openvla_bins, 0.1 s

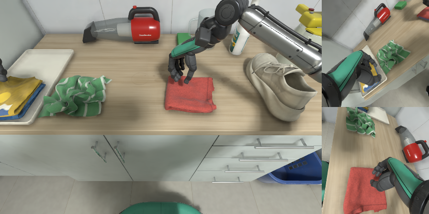R 67 -91 492, 7 72 69, -83 -34 44, 17, tips 15 31 124, 21 63 125, 4 63 125, -13 64 122, -28 66 110. L -363 -51 331, 0 61 79, -15 78 -60, 17, tips 15 -24 124, 15 -69 125, 7 -43 74, -10 -40 66, -21 -39 60. Base. Head 0 46. Camera 1293, 0 -60 -80

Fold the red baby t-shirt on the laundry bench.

124 128 129 126 119 120 59 128 127 128 128 129 128 128 129 128 128 129 128 128 129 128 128 128 128 128 128 128 44 128 128 128 128 128 128 128 128 128 128 128 128 128 128 128 128 128 128 128 128
